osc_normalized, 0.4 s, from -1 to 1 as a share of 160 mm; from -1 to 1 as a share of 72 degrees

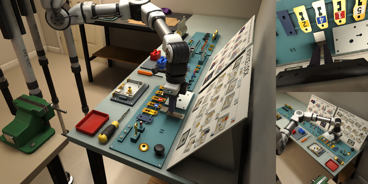R 816 -106 36, 0 0 -100, 2 100 0, 12. Camera 967 -723 529, -36 75 -56, 91 42 -2

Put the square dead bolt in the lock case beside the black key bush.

[0.000, 0.001, -0.067, 0.000, 0.000, 0.000, 0.80]
